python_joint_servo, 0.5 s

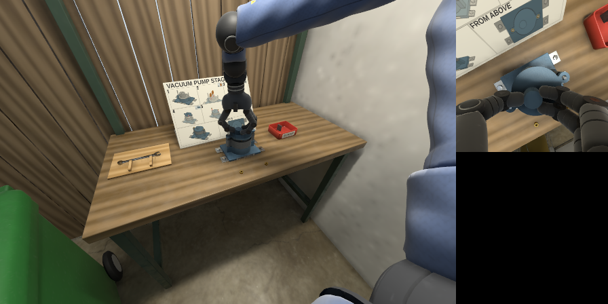R joints 134 31 -125 113 -72 25 -85, 706 -197 105, 4 -10 -99, -37 -93 7, 21, tips 0 -23 158, 15 21 160, -15 20 160. Torso joints 497. Base. Head -13 39. Camera 140 -24 474, 76 -17 -63, -22 -98 0
arm.servo_j([2.333, 0.549, -2.178, 1.978, -1.265, 0.444, -1.476])
arm.gripper.move(0.021)
arm.move_thumb(0.000, -0.023, 0.158)
arm.move_index(0.015, 0.021, 0.160)
arm.move_middle(-0.015, 0.020, 0.160)
torso.move(0.497)
base.move(0.000, 0.000, 0.000)
head.move(-0.223, 0.680)

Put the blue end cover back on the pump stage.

arm.servo_j([2.317, 0.551, -2.179, 1.984, -1.259, 0.426, -1.469])
arm.gripper.move(0.006)
arm.move_thumb(0.000, -0.012, 0.152)
arm.move_index(0.015, 0.011, 0.155)
arm.move_middle(-0.015, 0.009, 0.154)
base.move(0.000, 0.000, 0.001)
